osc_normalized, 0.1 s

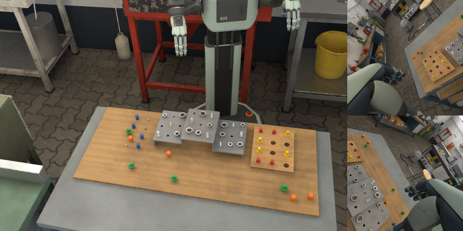R 501 -250 1254, 0 0 -100, 100 0 0, 81, tips 13 -10 103, 18 89 104, 3 90 105, -11 90 102. L 438 166 1281, 0 0 -100, -100 0 0, 81, tips 13 10 103, 18 -89 104, 3 -89 105, -11 -90 102. Base. Camera 1720 -281 2103, -70 -2 -71, 5 100 -7

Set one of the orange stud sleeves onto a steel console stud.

[0.003, 0.000, -0.001, 0.000, 0.000, 0.000, -1.00, 0.000, 0.000, 0.000, 0.000, 0.000, 0.000, 0.000, 0.000, 0.000, 0.000, 0.000, 0.000, 0.003, 0.000, -0.001, -0.002, 0.003, 0.000, -1.00, 0.000, 0.000, 0.000, 0.000, 0.000, 0.000, 0.000, 0.000, 0.000, 0.000, 0.000, 0.000, 0.140, -0.027, -0.045]
